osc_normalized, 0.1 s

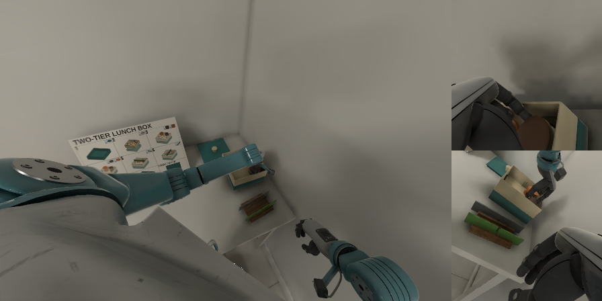R 330 -109 895, 0 0 -100, 79 61 0, 18, tips 15 30 124, 21 63 125, 4 63 125. L 554 147 842, 1 0 -100, -99 -13 -1, 35, tips 15 -12 124, 15 -78 125, 6 -45 62. Base. Head 32 48. Camera 109 42 1443, 56 36 -75, 53 -85 0

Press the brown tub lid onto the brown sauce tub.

[0.000, 0.000, 0.000, 0.000, 0.000, 0.000, 0.62, 0.000, 0.000, 0.000, 0.000, 0.000, 0.000, 0.000, 0.000, 0.000, 0.000, 0.000, 0.000, 0.000, 0.000, 0.000, 0.19, 0.000, 0.013, 0.000, 0.000, -0.013, 0.000, 0.000, 0.000, 0.000, 0.000, 0.000, 0.000, 0.000, 0.000]
